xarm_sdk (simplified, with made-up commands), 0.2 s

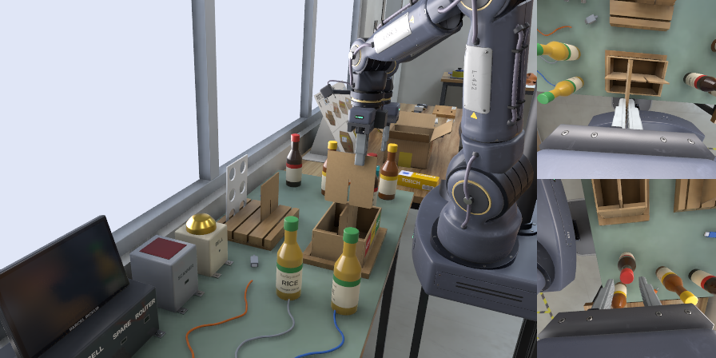R 329 -175 200, 0 0 -100, 100 0 0, 44. L 311 92 244, 0 0 -100, -1 -100 0, 3. Base. Camera 134 1017 555, 37 -85 -37, -92 -40 2
right.set_servo_cartesian([329.0, -175.4, 199.9, -179.7, 0.1, 89.9])
right.set_gripper_position(338)
left.set_servo_cartesian([310.8, 92.0, 243.8, -179.9, -0.2, -0.5])
left.set_gripper_position(23)
base.move(0.0, 0.0, 0.0)

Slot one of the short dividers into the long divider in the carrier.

right.set_servo_cartesian([328.8, -175.5, 200.0, -179.7, 0.1, 89.9])
left.set_servo_cartesian([311.0, 91.9, 227.6, -179.9, -0.2, -0.5])
left.set_gripper_position(0)
